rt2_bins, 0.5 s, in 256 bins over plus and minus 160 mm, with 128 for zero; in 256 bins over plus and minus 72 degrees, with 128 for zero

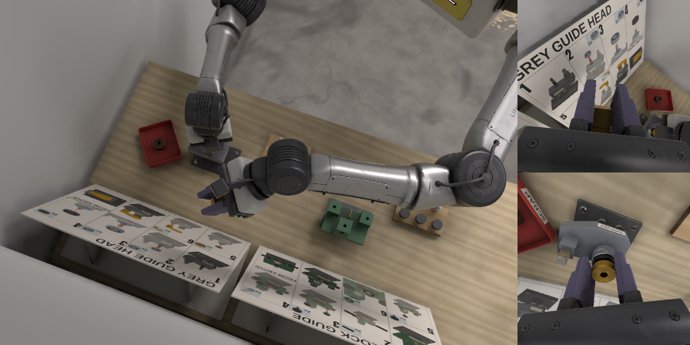R 619 -136 105, 0 0 -100, -82 58 0, 27. L 750 25 321, 72 -42 -56, -51 -86 0, 22. Camera 859 267 1237, -22 -23 -95, -71 71 0

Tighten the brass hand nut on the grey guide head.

0 128 128 128 128 128 130 142 128 128 128 128 128 128 254
